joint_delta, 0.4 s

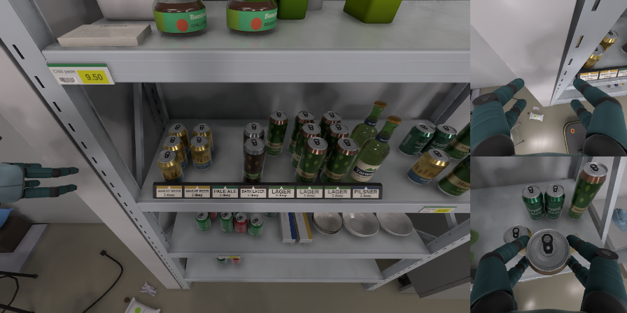R joints 25 52 29 65 50 -76 60, 521 -688 156, 69 -12 -71, -16 -99 0, 52, tips 19 -35 131, 19 33 131, -19 35 131, -19 -36 131. L joints -7 36 43 137 60 -99 88, 418 397 207, 70 -10 -71, -14 -99 0, 72, tips 19 44 131, 19 -44 131, -19 -44 131, -19 45 131. Torso joints 933. Base. Head 0 45. Camera 135 -3 556, 70 0 -71, 0 -100 0

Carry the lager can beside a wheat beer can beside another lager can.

R309404612806503418604485t499514497i500477494m500475494r500527494 L498497500499498503497499i500500500m500500500r500500500 T501 B500500500 E500500
